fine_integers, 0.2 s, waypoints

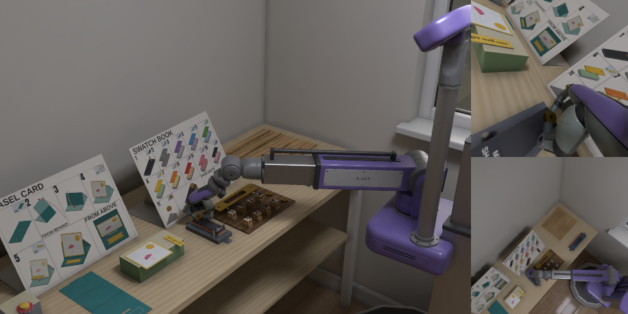R 636 452 31, -1 0 -100, 90 44 -1, 3, tips 17 30 104, 18 64 105, 6 32 74, -8 29 67, -17 31 59. Base. Camera -493 1775 1135, 53 -72 -45, -81 -59 0
63612,45241,3146,-16574,-26591,44,311,1712,3030,10388,1841,6448,10463,644,3234,7365,-812,2894,6739,-1686,3059,5891,0,0,0

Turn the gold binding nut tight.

63459,45291,3131,-22306,-22163,-44,0,1836,3207,10216,1905,5965,10265,640,3232,7348,-812,2894,6443,-1571,3076,5952,17,-21,0
